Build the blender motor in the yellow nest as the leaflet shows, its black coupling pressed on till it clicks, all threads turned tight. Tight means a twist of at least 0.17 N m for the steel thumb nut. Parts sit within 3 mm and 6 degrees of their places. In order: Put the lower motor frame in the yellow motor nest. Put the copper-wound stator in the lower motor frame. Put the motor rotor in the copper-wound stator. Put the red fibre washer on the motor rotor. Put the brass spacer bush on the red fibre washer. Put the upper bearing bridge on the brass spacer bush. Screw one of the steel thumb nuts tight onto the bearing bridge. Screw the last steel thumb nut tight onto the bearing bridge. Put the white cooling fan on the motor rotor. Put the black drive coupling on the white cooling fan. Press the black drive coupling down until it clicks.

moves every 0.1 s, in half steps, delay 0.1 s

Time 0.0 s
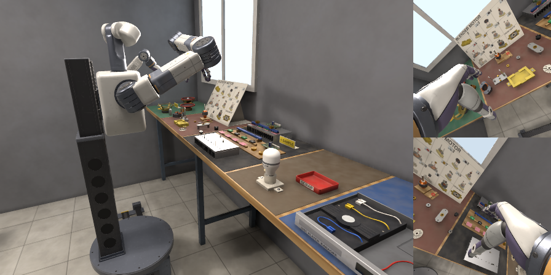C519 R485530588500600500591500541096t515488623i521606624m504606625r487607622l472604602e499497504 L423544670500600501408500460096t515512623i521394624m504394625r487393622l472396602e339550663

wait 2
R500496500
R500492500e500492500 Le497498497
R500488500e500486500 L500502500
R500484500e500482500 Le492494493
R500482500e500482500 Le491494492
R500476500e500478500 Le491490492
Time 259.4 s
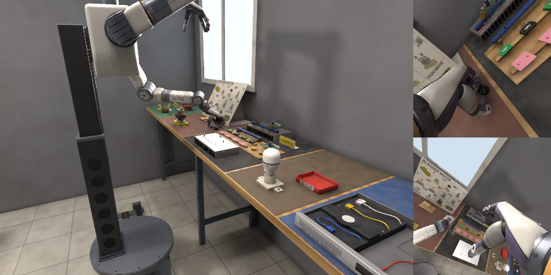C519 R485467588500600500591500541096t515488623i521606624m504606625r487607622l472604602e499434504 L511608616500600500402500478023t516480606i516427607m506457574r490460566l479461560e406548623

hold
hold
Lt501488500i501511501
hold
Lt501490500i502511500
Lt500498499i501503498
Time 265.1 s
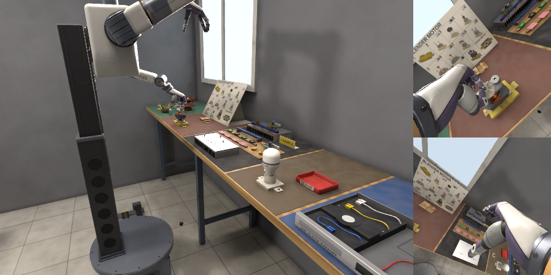C519 R485467587500600500591500541096t515488623i521606624m504606625r487607622l472604602e499434504 L453582654508600495401507485000t517464604i519447606m506457568r490459561l479460555e347510659

Lm500500502
Ll500500501
Lm500500501r500500501
hold
hold
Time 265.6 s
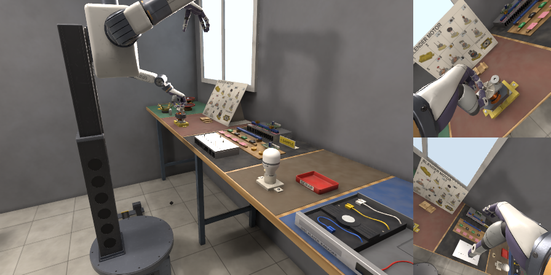C519 R485467588500600500591500541096t515488623i521606624m504606625r487607622l472604602e499434504 L453582654508600495401507485000t517464604i519447606m506457572r490460564l479461558e347510659

hold
hold
Lm500500501
hold
hold
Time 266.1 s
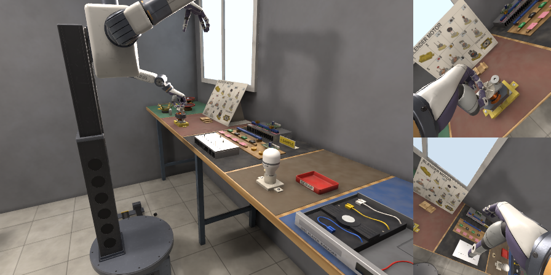C519 R485467588500600500591500541096t515488623i521606624m504606625r487607622l472604602e499434504 L453582654508600495401507485000t517464604i519447606m507457572r490460564l479461558e347510659

hold
hold
hold
hold
hold
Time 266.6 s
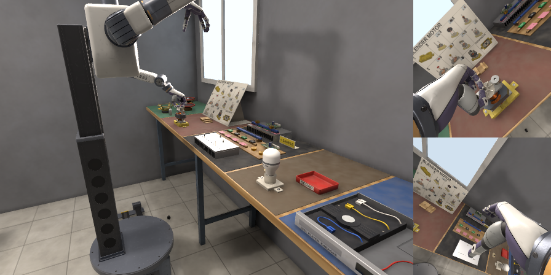C519 R485467588500600500591500541096t515488623i521606624m504606625r487607622l472604602e499434504 L453582654508600495401507485000t517464604i519447606m507457573r490460564l479461558e347510659

hold
hold
hold
hold
hold
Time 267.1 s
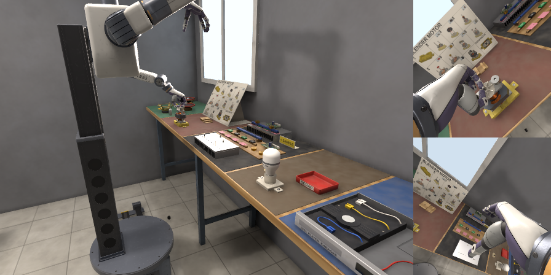C519 R485467588500600500591500541096t515488623i521606624m504606625r487607622l472604602e499434504 L453582654508600495401507485000t517464604i519447606m507457573r490460564l479461558e347510659

R516502469500506500500e498484463 L499500502
R533506438500512500500e502482430 L499490507
R548506406500516500500e502480398 L501472508
R552510392500518500500e500488388 L497456503i499494500
R553512384500520500500e499500385 L475462502506496502500i499494500m500500502r500500502l500500502
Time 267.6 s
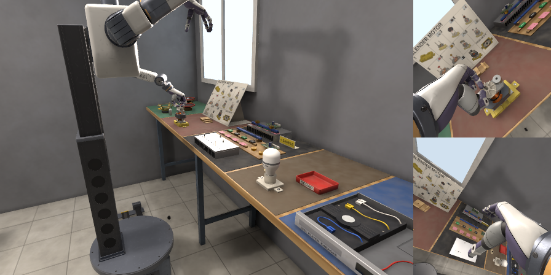C519 R490468578500600500594500535096t515488623i521606624m504606625r487607622l472604602e500432493 L453580655507600494401506485000t518466606i519446608m507456573r490460564l479461558e347507660

R549512389500520500500e501516392 L448476502512492505500
R529508427500514500500 L453494502510492504500
L477498502
hold
hold
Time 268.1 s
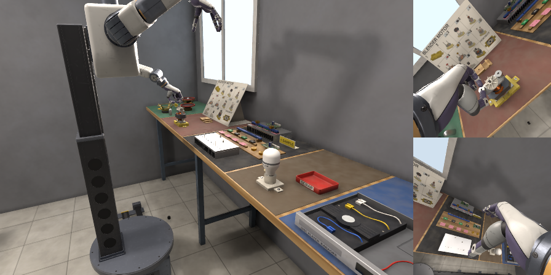C519 R499470557500600501597500523096t515488623i521606624m504606625r487607622l472604602e500433472 L445574655506600500402506481003t518466606i518440608m507456575r490460566l478461560e342498661

hold
hold
hold
R511504470500506500500 L473500500506496502500
R523508440500512500500 L445504502510492504500
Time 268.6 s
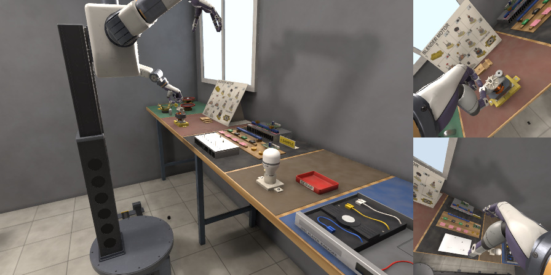C519 R499470557500600500597500523096t515488623i521606624m504606625r487607622l472604602e500433473 L445574655506600500402506481003t518466606i518440608m507456575r490460566l478461560e342498662

R534512410500518500500 L416510501516490506500e432494459
R536514396500520500500 L402516499518488507500
R535516387500522500500 L394524503521484510500
R533518386500522500500 L394532506521484510500
R532522387500522500500e464542402 L401542507522484511500
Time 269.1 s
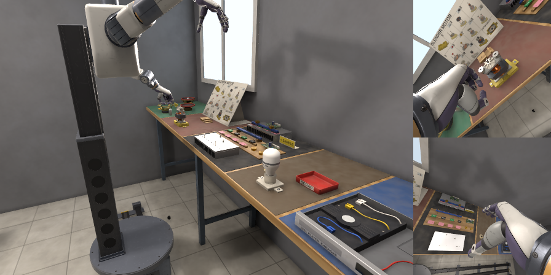C519 R506473537500600501600500509096t515488623i521606624m504606625r487607622l472604602e497440454 L426577657500599513404504473003t518466606i518440608m507456575r490460566l478461560e326498650

R531524389497524500500e460542406 L408548505519486511500
R525526389497524500500e454544412 L422550501518488510500
R522526387498524499500 L432550502515488510500
R518528385500524500500 L451544502512490508500
R518530385500524500500 L462536501509492508500
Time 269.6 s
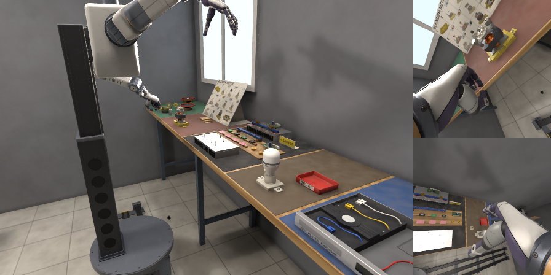C519 R513479510500600501599500489096t515488623i521606624m504606625r487607622l472604602e487452431 L405588659490596528407501462003t518466606i518440608m507456575r490460566l478461560e312506629

R514532387500524500500 L479520500
R511534387498524499500 L492510501
R504536389497524500500
R501538389499524502500
R497540388500526500500
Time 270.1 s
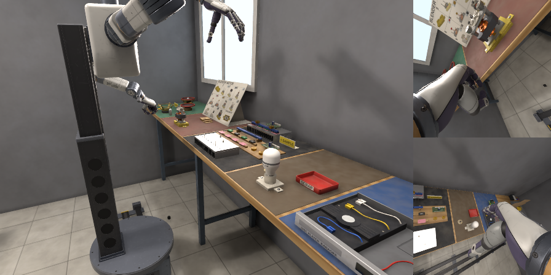C519 R516487482500600501595500470096t515488623i521606624m504606625r487607622l472604602e470467414 L399592659486594531409500459003t518466606i518440608m507456575r490460566l478461560e311509623

R494540388500526500500
R488542389498524499500e409562471
R486544392498524499500
R480548395500524500500
R479550394499526502500e391522482
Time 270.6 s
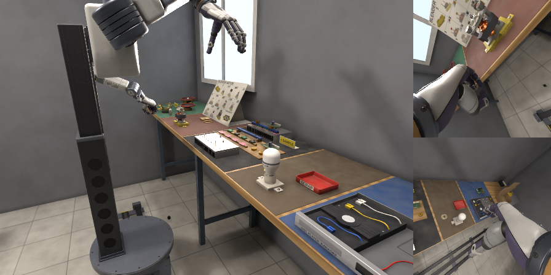C519 R514497455501600501587500451096t515488623i521606624m504606625r487607622l472604602e447483405 L399592659486594531409500459003t518466606i518440608m507456575r490460566l478461560e311509624

R475550395500526500500e390510489
R470550397498526499500
R466550402498524499500
R467550404497522500500
R467548413500520500500e419518511
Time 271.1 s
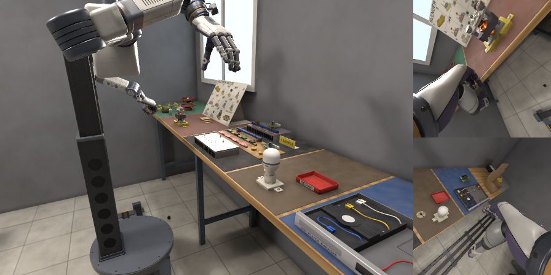C519 R507509430501600500574500433096t515488623i521606624m504606625r487607622l472604602e422488403 L399592659486594531409500459003t518466606i518440608m507456575r490460566l478461560e311509624

R468544424500518500500e434520514 L500500500
R472536438500516500500e448518513
R477530453500512500500
R488518474500508500500
R495506490
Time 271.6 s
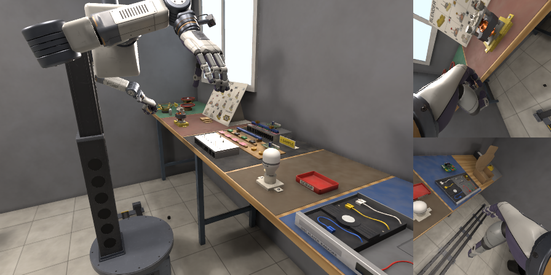C519 R500519412500600501564500423096t515488623i521606624m504606625r487607622l472604602e406491406 L399592659486594531409500459003t518466606i518440608m507456575r490460566l478461560e311509623

hold
hold
hold
R500502500
R500506500e500508500 L500506500e499506502
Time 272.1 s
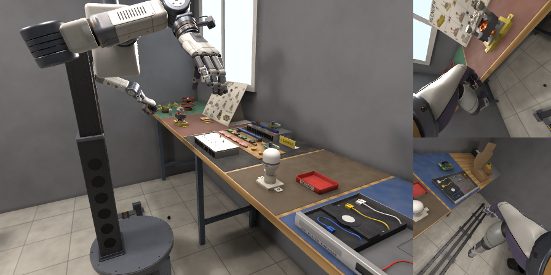C519 R499520411500600500563500422096t515488623i521606624m504606625r487607622l472604602e405491406 L399592659486594531409500459003t518466606i518440608m507456575r490460566l478461560e311509623

R500514500e500516500 L500514500e499512502
R500520500e500524500 L500522500e499520502
R500526500e500528500 L500526500e500526500
R500534500e500534500 L500534500e500534500
R500542500e497540500 L500540500e500542500
